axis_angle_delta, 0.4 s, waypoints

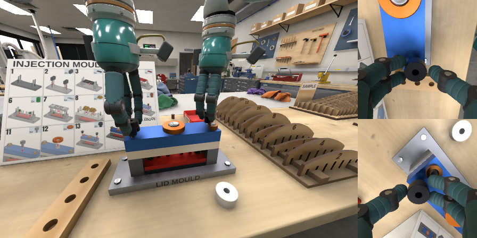R 480 -28 992, 1 1 -100, -94 35 0, 25, tips 0 -21 145, 12 21 146, -12 21 145. L 393 128 994, 0 1 -100, -97 -25 0, 28, tips 0 23 145, 12 -22 146, -12 -22 147. Base. Head 7 22. Camera 200 11 1080, 92 11 -37, 12 -99 0

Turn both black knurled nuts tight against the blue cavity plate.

right position: 0.0 0.2 0.1; rotation: 0.00 -0.01 1.00 51.1; gripper: 2.6; thumb: 0.0 -0.2 0.0; index: 0.0 0.1 0.0; middle: 0.0 0.1 0.1
left position: 0.1 -0.1 0.0; rotation: -0.01 -0.01 1.00 51.4; gripper: 2.9; thumb: 0.0 0.0 0.0; index: 0.0 0.0 0.1; middle: 0.0 0.1 0.0
base: 0.0 0.0 0.0
head: -0.1 0.0
